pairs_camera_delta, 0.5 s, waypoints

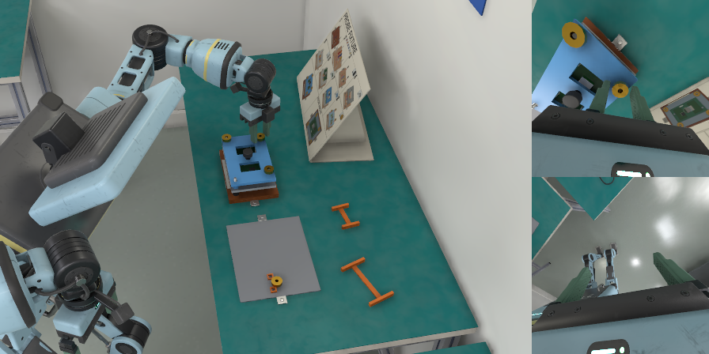R -291 274 1135, 0 72 70, -29 67 -68, 110. L -17 -121 1911, -1 72 70, 75 -46 47, 36. Base. Camera 1337, 0 -72 -70

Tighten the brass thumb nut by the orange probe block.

L: position x=+0 y=+0 z=+0 rotation rx=+0.0 ry=+4.2 rz=+4.1 grip=-36 | base forward=+0 left=+0 turn_left=+0.0
